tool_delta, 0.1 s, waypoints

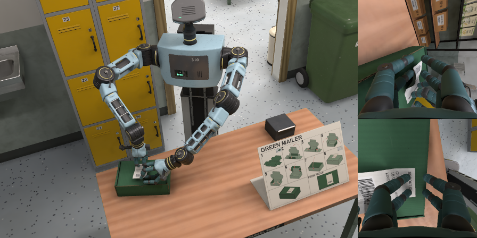R -287 1325 1225, 0 99 11, 1 -11 99, 24, tips 19 -21 131, 19 19 131, -19 18 131, -19 -20 131. L -263 1301 1104, -87 49 -6, -50 -86 15, 12, tips 19 14 131, 19 -14 131, -19 -15 132, -19 14 131. Base. Camera 2223, -5 65 75, 100 8 0

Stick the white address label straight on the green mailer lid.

R501501505498500501486t500508498i500489497m500489497r500512496 L506499500501500500500t500499500i500500500m500501499r500501500 B500500500
